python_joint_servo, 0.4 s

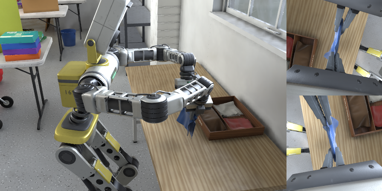R joints 99 29 -99 84 -64 72 -54, 477 -47 184, -10 37 -92, 96 27 0, 10. L joints 86 29 -75 99 90 -87 -5, 453 39 203, 7 -26 -96, -96 -27 0, 3. Torso joints 322. Base. Camera 364 -1153 866, -9 88 -47, 99 10 0
right.servo_j([1.726, 0.500, -1.729, 1.475, -1.111, 1.261, -0.944])
right.gripper.move(0.010)
left.servo_j([1.494, 0.505, -1.315, 1.723, 1.564, -1.522, -0.090])
left.gripper.move(0.003)
torso.move(0.322)
base.move(0.000, 0.000, 0.000)

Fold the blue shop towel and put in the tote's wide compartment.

right.servo_j([1.796, 0.490, -1.795, 1.620, -1.162, 1.101, -0.575])
right.gripper.move(0.006)
left.servo_j([1.481, 0.576, -1.283, 1.686, 1.638, -1.567, -0.433])
left.gripper.move(0.000)
torso.move(0.321)
